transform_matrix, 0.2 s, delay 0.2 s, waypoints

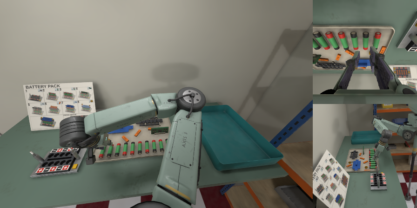R 581 196 94, 44 0 -90, 1 100 0, 27. Base. Camera 243 -11 560, 81 -10 -58, -12 -99 0
matrix: -0.900 0.010 0.435 0.581 0.009 1.000 -0.004 0.196 -0.435 0.000 -0.900 0.094; gripper: 0.027
base: 0.000 0.000 0.000

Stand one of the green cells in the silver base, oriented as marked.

matrix: -0.899 0.011 0.437 0.581 0.009 1.000 -0.007 0.195 -0.437 -0.003 -0.900 0.086
